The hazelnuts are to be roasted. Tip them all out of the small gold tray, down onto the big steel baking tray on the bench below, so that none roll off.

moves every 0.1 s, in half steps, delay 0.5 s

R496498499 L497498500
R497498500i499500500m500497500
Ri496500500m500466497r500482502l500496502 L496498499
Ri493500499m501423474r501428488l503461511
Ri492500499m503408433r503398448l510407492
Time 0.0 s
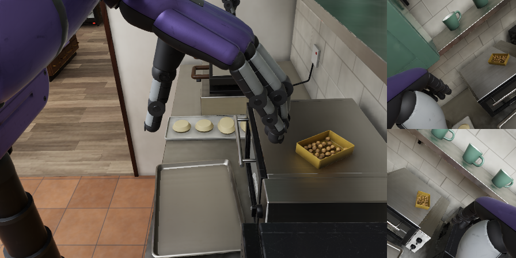C533 R501575372500600500600500496168t526482716i537682718m507683719r478684713l451681680e435533259 L496561498500600501400500504168t526519716i537318718m507317719r478316713l451319680e427529609

Ri494501499m503437427r504417408l513397443
Rm503476450r504464428l508438421
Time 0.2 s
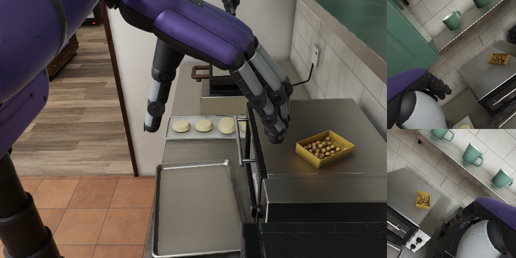C533 R501575372500600500600500496168t526482716i537682718m507682719r478684713l451681680e435533259 L497561498500600501400500504168t526519716i537318718m507317719r478316713l451319680e427529609

Ri499500500m501494482l502485441
Rm501499489l500501479
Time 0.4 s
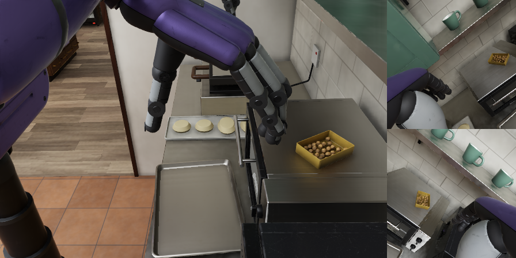C533 R501575372500600500600500496153t526482716i532682718m507639712r478652713l452667686e435533259 L496561498500600501400500504168t526519716i537318718m507317719r478316713l451319680e427529609

Rr500500496l501500496
Rl501500497
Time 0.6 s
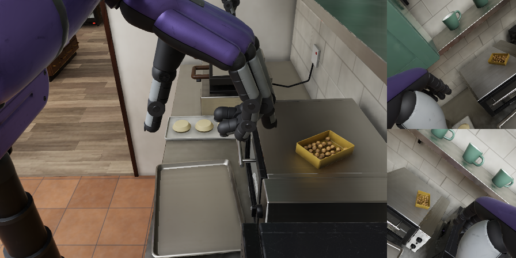C533 R501575372500600500600500496124t526481716i528682717m510581655r481575656l460582667e435533259 L496561498500600501400500504168t526519716i537318718m507317719r478316713l451319680e427529609

Rr500500496
Rr500500497
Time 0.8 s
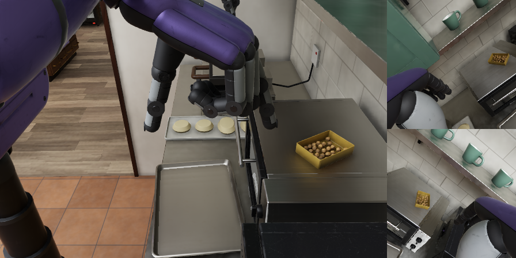C533 R501575372500600500600500496122t526481716i527683717m511576638r483569623l463566613e435533259 L496561498500600501400500504168t526519716i537318718m507317719r478316713l451319680e427529609

R496498502t500502501i500491502r500502496l500502497
R511506516493496500500t500510501i500482502
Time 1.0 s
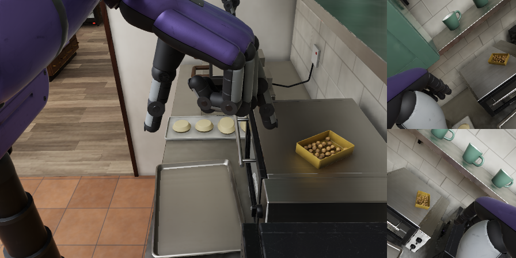C533 R501575372500600500600500496122t526481716i527683717m511576631r483569622l463566609e435533259 L496561498500600501400500504168t526519716i537318718m507317719r478316713l451319680e427529609

R530518533483492499500t500514501i500483501l500501499
R550532556472488501500t500513501i500495500e553458588
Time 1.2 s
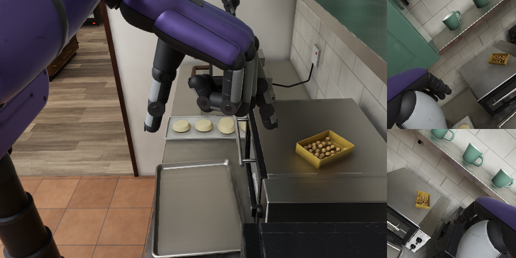C533 R501575372500600500600500496122t526481716i527683717m511576630r483569619l463567607e435533259 L496561498500600501400500504168t526519716i537318718m507317719r478316713l451319680e427529609

R565540573466484499500i500498500e545422612
R569540578462484494500e553438631
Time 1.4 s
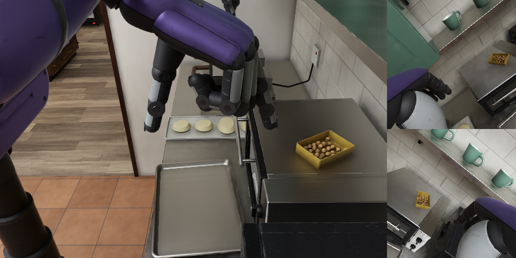C533 R501575372500600500600500496120t526481716i527680718m511576630r483569617l463567605e435533259 L496561498500600501400500504168t526519716i537318718m507317719r478316713l451319680e427529609

R566540578463482489500t500503498e562476636
R567544577464482488500t500506501i500489501m500500497r500500498l501500498
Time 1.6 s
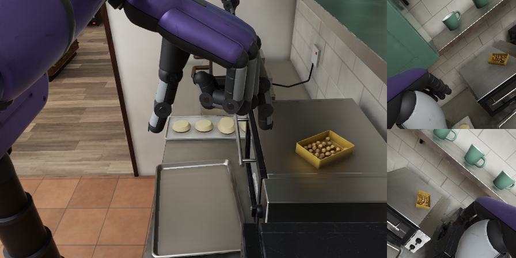C533 R504577374500600494600500499105t526489717i527665719m511576630r483571616l463569604e439532264 L496560498500600501400500504168t526519716i537318718m507317719r478316713l451319680e428529609

R570548576464480485500t500501500i500498500m499500500r500499500l501500500
R569550581462478484500t500501500i500502500r500500501
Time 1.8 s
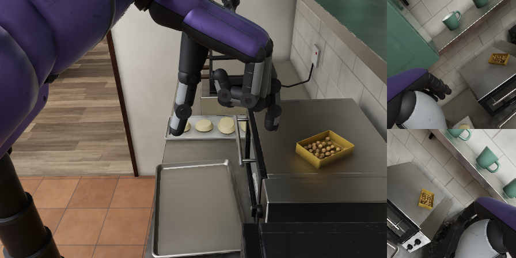C533 R512582381498598480600503505096t527498719i527665719m511576630r483571615l463568604e443523277 L497561498500600501400500504168t526519716i537318718m507317719r478316713l451319680e428529609

R570552583463478482500m500500501l500500501
R574552581465476480500e542546630
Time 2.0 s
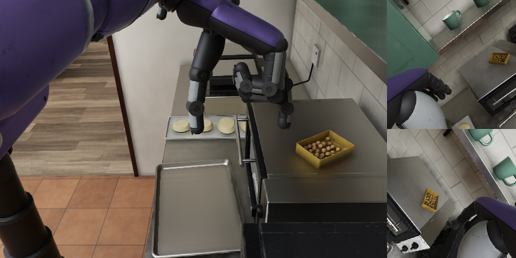C533 R520586389500594465599504511095t527498718i527663719m511576630r483571615l463568604e449518292 L496561498500600501400500504168t526519716i537318718m507317719r478316713l451319680e428529609

R575554577464476478500e536560621
R575558570464476478500e528564615
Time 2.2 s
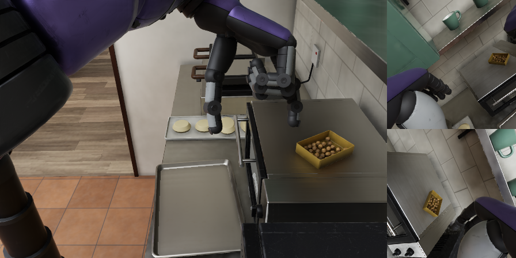C533 R529591396505587452598504517089t527502718i527657720m511576629r483570615l463568603e455517308 L496561498500600501400500504168t526519716i537318718m507317719r478316713l451319680e428529609

R574558564465474476500e532594590
R570552553470474477500e536622558
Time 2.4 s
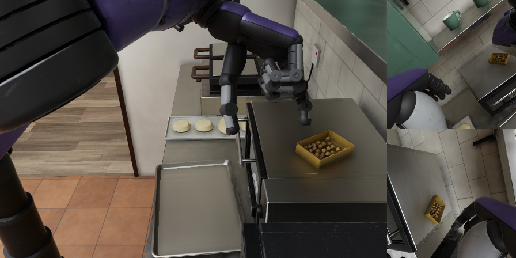C533 R537596404511579439597504523091t527501718i527662720m510576630r483570616l463568604e459518324 L496561498500600501400500504168t526519716i537318718m507317719r478316713l451319680e428529609

R554544531479478481500e531614529
R537528514487484485500e520582507
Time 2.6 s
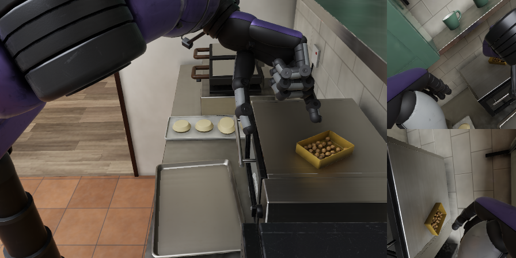C533 R546601412519568429596504529091t527502718i527662720m511576630r483570616l463568604e463523340 L496561498500600501400500504168t526519716i537318718m507317719r478316713l451319680e427529609

R515510504t500499500e512546494
R500500500501492496500
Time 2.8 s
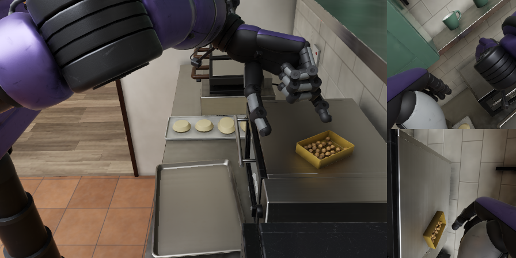C533 R556607419528555421593503536091t527502718i527662720m511576630r483570616l463568604e465531352 L496561498500600501400500504168t526519716i537318718m507317719r478316713l451319680e428529609

hold
hold
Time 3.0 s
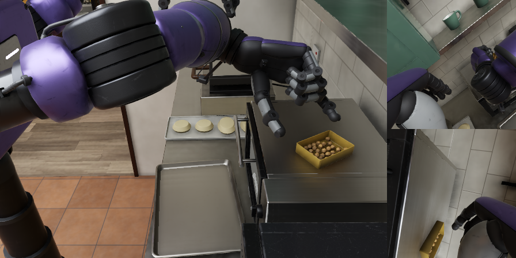C533 R563612423535545418591503541091t527502718i527662720m511576630r483570616l463568604e468542357 L497561498500600501400500504168t526519716i537318718m507317719r478316713l451319680e427529609

hold
hold
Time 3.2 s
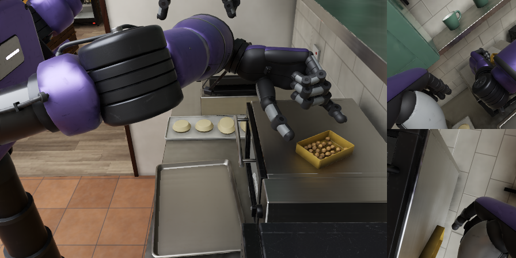C533 R566613423538542418590501543091t527502718i527662720m511576630r483570616l463568604e469546358 L497561498500600501400500504168t526519716i537318718m507317719r478316713l451319680e427529609

R493498502
hold
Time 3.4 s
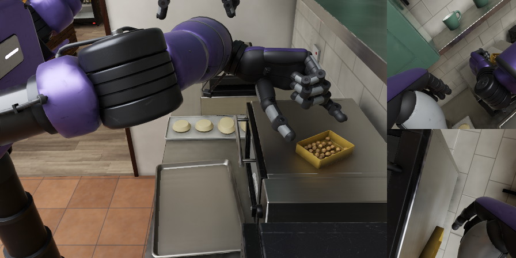C533 R566613423541542419589500545092t526501718i527662720m511576630r483570616l463568604e469545356 L496561498500600500400500504168t526519716i537318718m507317719r478316713l451319680e427529610

hold
R497498500
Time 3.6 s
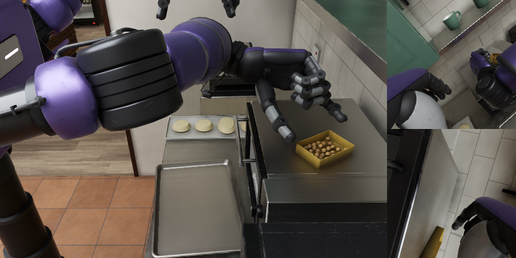C533 R566613423541542419589500545092t526501718i527662720m511576630r483570616l463568604e469545356 L497561498500600501400500504168t526519716i537318718m507317719r478316713l451319680e427529610

hold
Rt500501500i500499500
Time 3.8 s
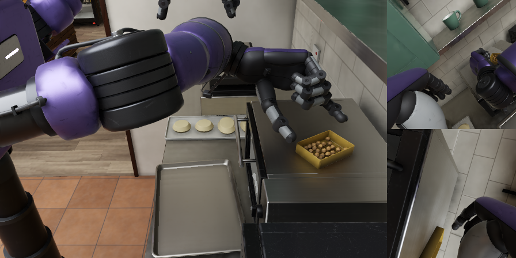C533 R566613423541542419589500545092t526501718i527662720m511576630r483570616l463568604e469545356 L496561498500600501400500504168t526519716i537318718m507317719r478316713l451319680e427529610

R499506494t500502500r500500499e507536500
R504516488t499500500i499500500e512556491
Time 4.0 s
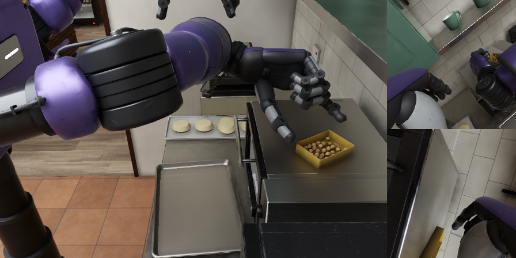C533 R565613423541542419589500545092t526501718i527662720m511576630r483570616l463568604e469545356 L496561498500600501400500504168t526519716i537318718m507317719r478316713l451319680e427529610

R509528482t500504500i500496500e514570485
R510530480i500496500e514578485
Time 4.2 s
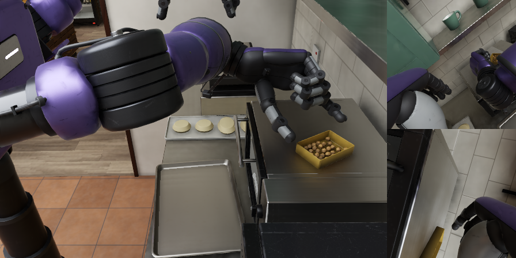C533 R566613423541542419589500545092t526501718i527662720m511576630r483570616l463568604e469545356 L496561498500600501400500504168t526519716i537318718m507317719r478316713l451319680e427529610

R505530484t500504500i500496500e510566490
R501526488t500504500i500496500
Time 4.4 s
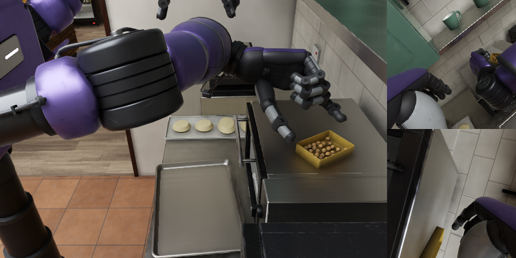C533 R566613423541542419589500545091t527502718i527661720m511576630r483570616l463568604e469547355 L496561498500600501400500504168t526519716i537318718m507317719r478316713l451319680e427529609

R500518493t500504500i500496500
R498512496t500504500i500496500
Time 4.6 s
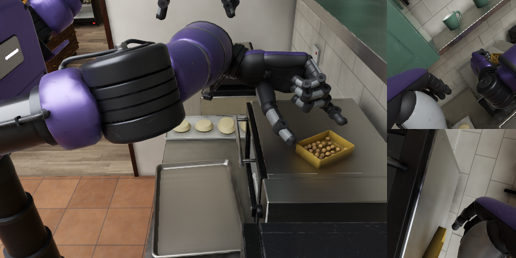C533 R567616421541543419589500545090t526502718i526661720m511576630r483570615l463568604e471552353 L496561498500600500400500504168t526519716i537318718m507317719r478316713l451319680e427529610

R497506498t500504500i500497500
Rt500502500
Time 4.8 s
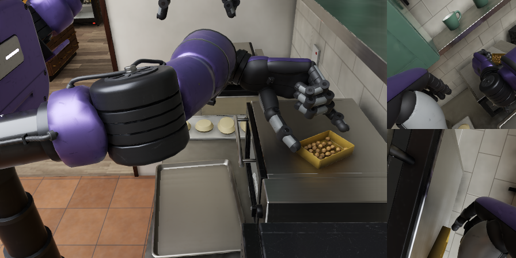C533 R568620419540543419589500545085t527505718i526658720m511576630r483570615l463568604e472558350 L496561498500600500400500504168t526519716i537318718m507317719r478316713l451319680e427529610

R497498500t499500500i500500499
Rt500507500i500494500
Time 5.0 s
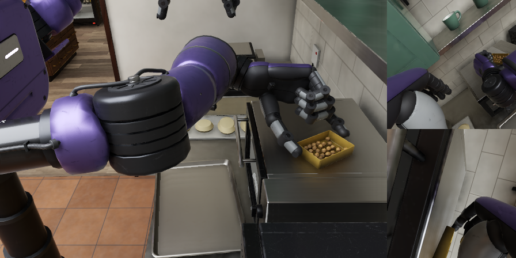C533 R568622419541542419589500545081t526508718i526655720m511576630r483570615l463568604e472560350 L496561498500600501400500504168t526519716i537318718m507317719r478316713l451319680e427529610

Rt500511500i500489500
Rt500511500i500494500
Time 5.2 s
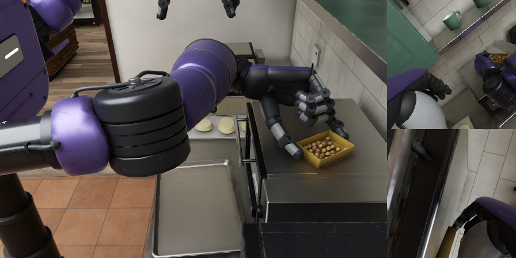C533 R568623418541542419589500545078t526510718i526653720m511576630r483570615l463568604e472560350 L496561498500600500400500504168t526519716i537318718m507317719r478316713l451319680e427529610

Rt500499500i500498500
Rt500503500i500495500m500500497r500500498l501500498
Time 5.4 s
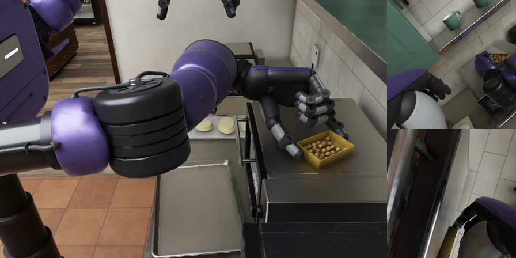C533 R568623418541542419589500545077t526511718i527652719m511576630r483570615l463568604e472560350 L496561498500600501400500504168t526519716i537318718m507317719r478316713l451319680e427529610

Rt501506500i501491500m500499494r500500495l501501495
R497496500t501508500i501491500r500500495
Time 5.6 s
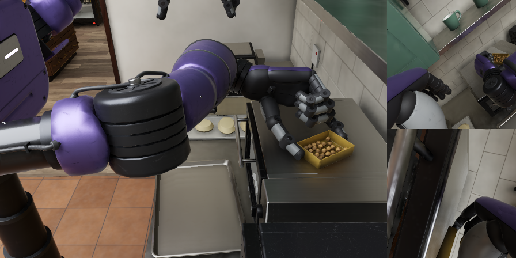C533 R569623418541542419589500545071t526515718i526648719m511576630r483570615l463568604e472560350 L496561498500600501400500504168t526519716i537318718m507317719r478316713l451319680e427529610

R497490500t501510500i501490500m500500494r500500495l501501496
R496484499t500510500m500500494r500501495l501501496
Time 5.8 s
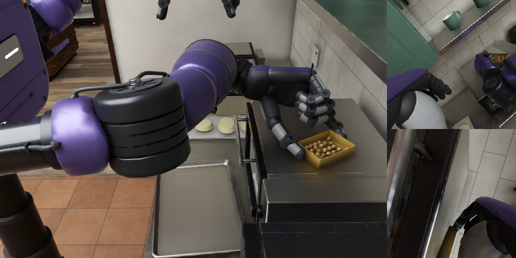C533 R569623418541542419589500545071t526516718i526648719m511576630r483570615l463568604e472560350 L496561498500600501400500504168t526519716i537318718m507317719r478316713l451319680e427529610

R494474501i500491500m500500495r500501495l501501496
R493468500m500500495r499501495l500501496
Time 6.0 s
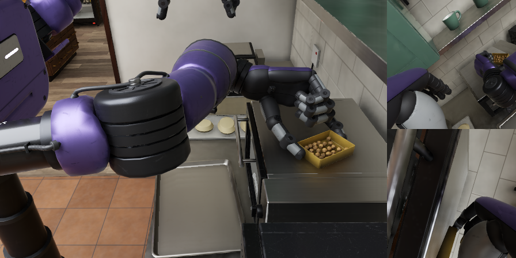C533 R569623418541542419589500545071t526515718i526647719m511576627r483570613l463569602e472560350 L496561498500600501400500504168t526519716i537318718m507317719r478316713l451319680e427529610

R493468500m500500495r499501495l500501496
R493478500m500500495r499501495l500501496
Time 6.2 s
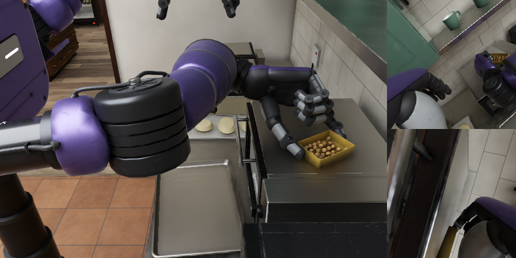C533 R569622418541542419589500545070t527515718i527646719m511576623r483570610l463570599e472560350 L496561498500600501400500504168t526519716i537318718m507317719r478316713l451319680e427529610

R494490501m500501495r500501496l500501496
Rr500502497l500501497
